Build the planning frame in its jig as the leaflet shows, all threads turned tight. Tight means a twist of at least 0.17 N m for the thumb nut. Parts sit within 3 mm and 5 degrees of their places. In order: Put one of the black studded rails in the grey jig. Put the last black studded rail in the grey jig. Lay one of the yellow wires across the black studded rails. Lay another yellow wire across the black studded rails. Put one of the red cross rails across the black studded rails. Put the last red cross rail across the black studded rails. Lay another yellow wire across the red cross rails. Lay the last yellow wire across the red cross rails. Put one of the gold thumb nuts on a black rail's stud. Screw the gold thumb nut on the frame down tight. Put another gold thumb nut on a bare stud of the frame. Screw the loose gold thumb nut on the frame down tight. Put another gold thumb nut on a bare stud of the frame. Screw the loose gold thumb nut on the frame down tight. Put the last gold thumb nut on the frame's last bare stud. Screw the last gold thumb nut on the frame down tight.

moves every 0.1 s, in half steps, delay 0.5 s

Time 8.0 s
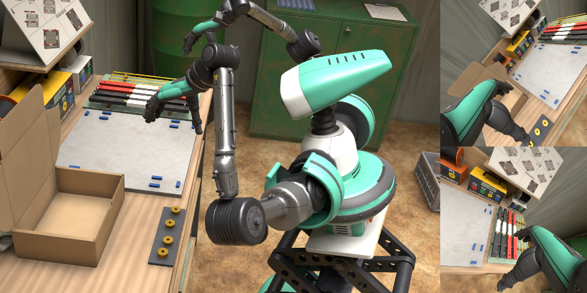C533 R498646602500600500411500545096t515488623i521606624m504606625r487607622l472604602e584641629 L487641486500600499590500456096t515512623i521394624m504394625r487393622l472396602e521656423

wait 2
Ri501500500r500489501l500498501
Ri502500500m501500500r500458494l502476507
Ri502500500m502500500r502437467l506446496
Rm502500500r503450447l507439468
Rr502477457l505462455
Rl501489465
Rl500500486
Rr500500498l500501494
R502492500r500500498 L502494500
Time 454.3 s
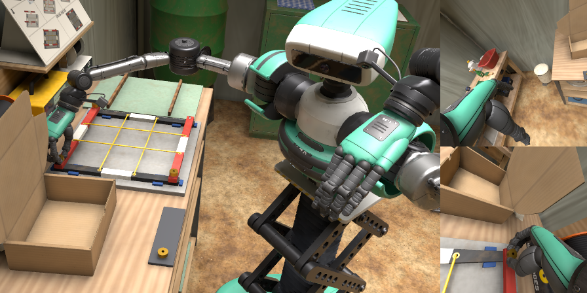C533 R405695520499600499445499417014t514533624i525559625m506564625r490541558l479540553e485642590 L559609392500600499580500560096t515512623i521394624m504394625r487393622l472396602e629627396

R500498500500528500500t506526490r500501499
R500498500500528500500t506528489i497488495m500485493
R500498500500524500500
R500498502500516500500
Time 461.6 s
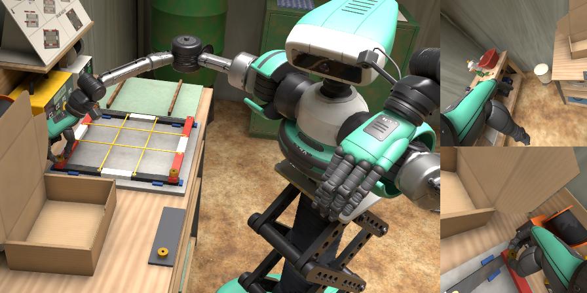C533 R404695520499600500411499454015t512531624i524561625m507562625r490543556l478542551e486641592 L559609392500600499580500560096t515512623i521394624m504394625r487393622l472396602e629627396

R500498500500512500500
R500498500500510500500
R500498500500506500500
R500498500500506500500t511529487m500486493
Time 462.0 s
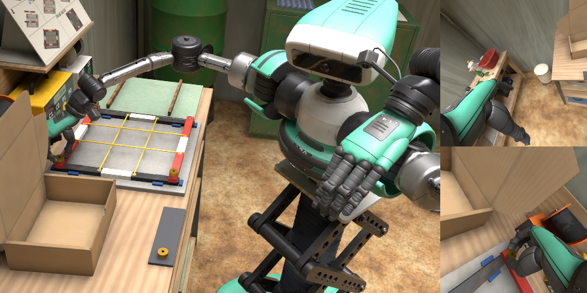C533 R404695520499600500410499457015t512531624i525561625m506562625r490543556l478542551e486641592 L559609392500600499580500560096t515512623i521394624m504394625r487393622l472396602e629627396

R500500500500500500500
hold
hold
hold
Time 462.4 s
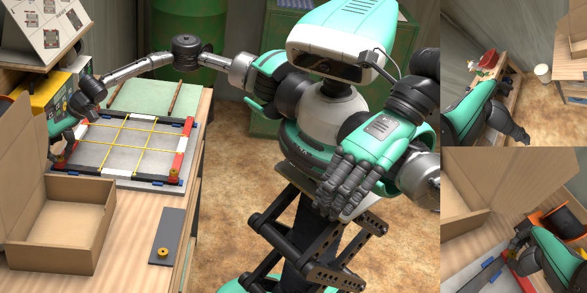C533 R404695520499600499407499463015t512532624i525561625m505562625r490543556l478542551e486640591 L559609392500600499580500560096t515512623i521394624m504394625r487393622l472396602e629627396

hold
R500498500500506500500t512530487i496486495m500485493
R500498500500510500500t512531486
R500498500500512500500
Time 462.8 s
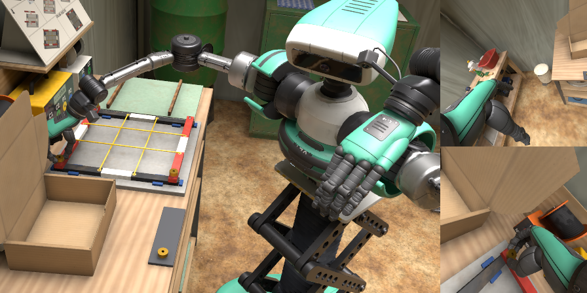C533 R404695520499600499407499463014t513532623i525561625m505562625r490543556l478542551e486640591 L560609392500600499580500560096t515512623i521394624m504394625r487393622l472396602e629627396

R500498500500512500500
R500498498500508500500
R500498498500504500500t512530486
hold
hold
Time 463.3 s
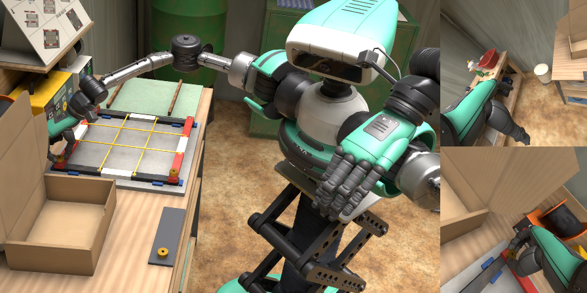C533 R404695520499600499406499467015t513532623i523562625m506562625r490543556l478542551e486640591 L559609392500600499580500560096t515512623i521394624m504394625r487393622l472396602e629627396

hold
Rt507516495i499492497m500493497
Rt499500500i500499500m500499500
Rt500499500i500501500m500501500
R502500500t501499500i500502500m500501500
Rt502499500i500503500m500502500
Rt501498500i500503500m500503500
Rt502494500i500506500m500507500r500499504l500499503
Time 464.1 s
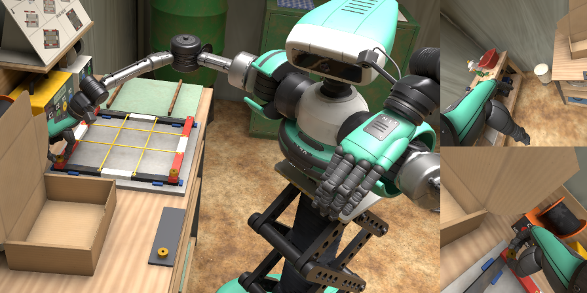C533 R404695520499600499404499471016t513531623i523562625m506562625r490543556l478542551e486640591 L559609392500600499580500560096t515512623i521394624m504394625r487393622l472396602e629627396

Ri500504500r500499503
Rt502497500m500503500r500498507l501498506
Ri500501500r500499504l500499504
Rl500500503
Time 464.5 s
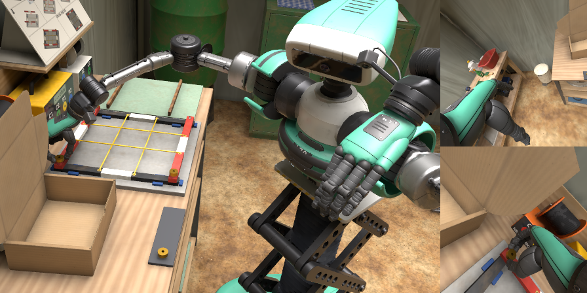C533 R404695520499600499404499472021t512529624i523564625m507564625r490543556l478542551e485640591 L559609392500600499580500560096t515512623i521394624m504394625r487393622l472396602e629627396

Rt500500501r500500502l500500502
R500498500r500499503
Rr500500502
R504484500r500500502l501500501
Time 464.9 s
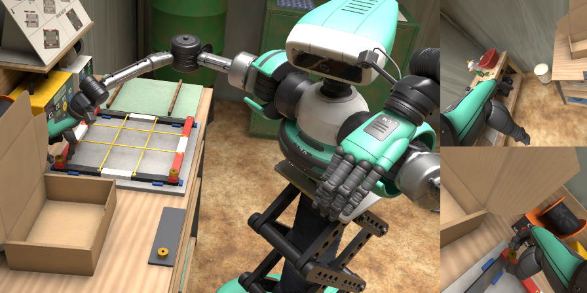C533 R404695520499600499404499472031t514523624i523569625m507571625r490541560l478540554e485640591 L559609392500600499580500560096t515512623i521394624m504394625r487393622l472396602e629627396

R510460499
R534452494
R567464483l500499501
R591480479500502500500
R599486477
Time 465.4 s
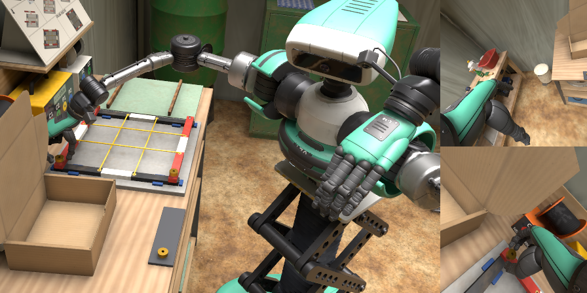C533 R404694520499600499404499472032t515523625i523570625m507570625r490540565l478540558e485640591 L559609392500600499580500560096t515512623i521394624m504394625r487393622l472396602e629627396

R601490477500502498500
R600492475
R598492473502502498500
R598492467
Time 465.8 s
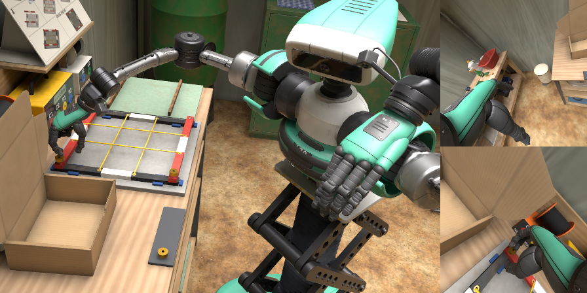C533 R414686517498600499404498472031t515523625i523570625m507570625r490540566l479539559e488638594 L559609392500600499580500560096t515512623i521394624m504394625r487393622l472396602e629627396

R595494459500502498500e489488485
R591496451500502498500e480484471
R584496442500502498500
R577500434
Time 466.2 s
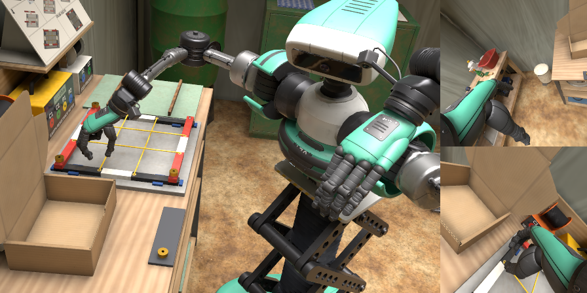C533 R436684512498600499404498474031t515523625i523570625m507570625r490540566l478539560e491639600 L559609392500600499580500560096t515512623i521394624m504394625r487393622l472396602e629627396

R569502425500502498500
R560504417
R552504412500502500500e466480394
R543506409502502500500e474482388
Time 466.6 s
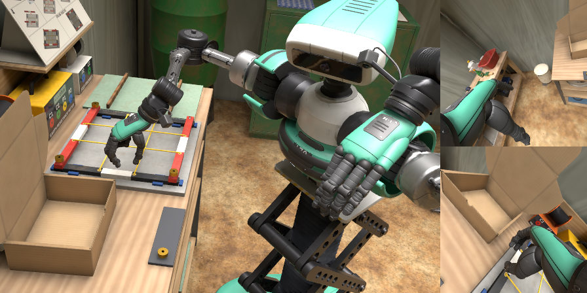C533 R456683503499600499403498475031t515523625i523570625m507570625r490540566l478539560e489637597 L560609392500600499580500560096t515512623i521394624m504394625r487393622l472396602e629627396

R537506405500502500500e484488385
R533508403e492496390
R531510403500502500500e500500392
R531508403e508502395
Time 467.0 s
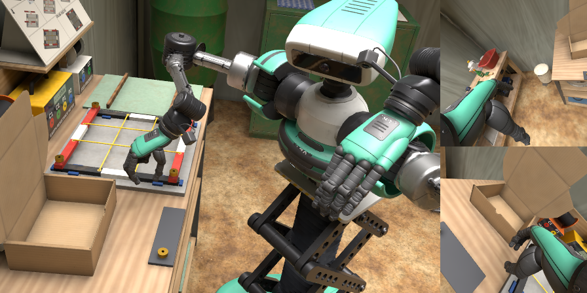C533 R470684486499600499403499477031t515523625i523570625m507570625r490540566l478539560e481634580 L559609392500600499580500560096t515512623i521394624m504394625r487393622l472396602e628627396

R528514412498502500500e515506405
R525526426e516512423
R516536449e514516445
R508544473
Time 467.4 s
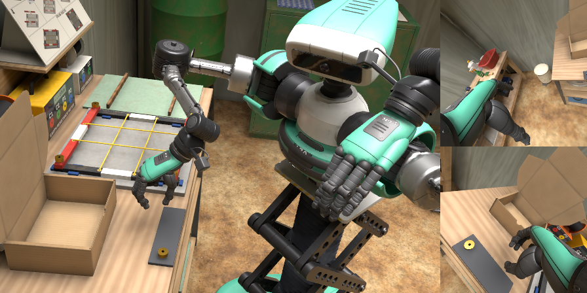C533 R478686466499600500402499478031t515523625i523570625m507570625r490540566l478539560e477632556 L559609392500600499580500560096t515512623i521394624m504394625r487393622l472396602e629627396

R503538492
hold
R500504502
hold
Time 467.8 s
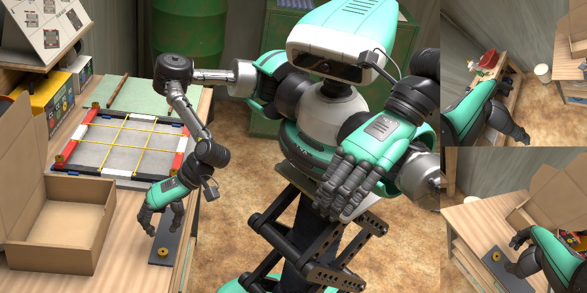C533 R484690447499600500402500480031t515523625i523570625m507570625r490540566l478539560e480633535 L560609392500600499580500560096t515512623i521394624m504394625r487393622l472396602e629627396

hold
hold
R500510502
R500522502
